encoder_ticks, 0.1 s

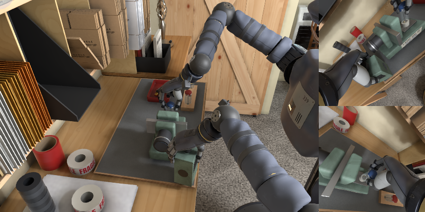R joints 120 28 -114 109 -105 78 -80, 547 -103 144, 0 0 -100, 95 -32 0, 23, tips 16 28 124, 24 66 125, 6 67 125, -9 40 58, -21 39 53. L joints 100 52 -92 125 67 -71 59, 491 137 126, 0 0 -100, -95 31 0, 53, tips 15 -13 124, 21 -81 125, 5 -82 125, -12 -82 122, -28 -81 109. Torso joints 755. Base. Camera 520 702 751, 7 -80 -60, -100 -6 -4
3411,2369,750,3290,850,2931,1142,23,16,28,124,24,66,125,6,67,125,-9,40,58,-21,39,53,3185,2641,998,3467,2812,1245,2725,53,15,-13,124,21,-81,125,5,-82,125,-12,-82,122,-28,-81,109,755,0,0,2048

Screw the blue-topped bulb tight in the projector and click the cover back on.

3400,2274,753,3198,941,3093,1385,9,18,57,113,22,51,121,6,53,120,-10,40,57,-21,40,51,3186,2640,999,3468,2812,1244,2726,38,19,-69,100,20,-49,117,5,-64,120,-12,-74,121,-26,-79,110,756,0,0,2048
